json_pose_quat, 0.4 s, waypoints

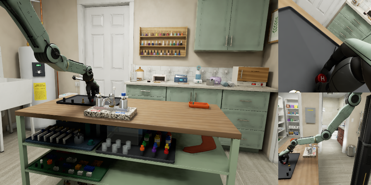R 747 122 846, 0 0 -100, 97 25 0, 10, tips 19 35 149, 21 75 150, 8 52 89, -14 48 79. Base. Camera -340 -804 1143, 89 42 -17, 43 -90 2
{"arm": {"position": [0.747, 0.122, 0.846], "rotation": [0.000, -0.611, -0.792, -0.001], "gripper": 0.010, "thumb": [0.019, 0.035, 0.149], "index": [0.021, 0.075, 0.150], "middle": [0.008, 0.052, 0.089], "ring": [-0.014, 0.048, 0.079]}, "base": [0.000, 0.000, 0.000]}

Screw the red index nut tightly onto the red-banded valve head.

{"arm": {"position": [0.746, 0.120, 0.857], "rotation": [0.000, -0.612, -0.791, -0.003], "gripper": 0.000, "thumb": [0.021, 0.050, 0.144], "index": [0.023, 0.061, 0.146], "middle": [0.008, 0.053, 0.082], "ring": [-0.014, 0.048, 0.073]}}
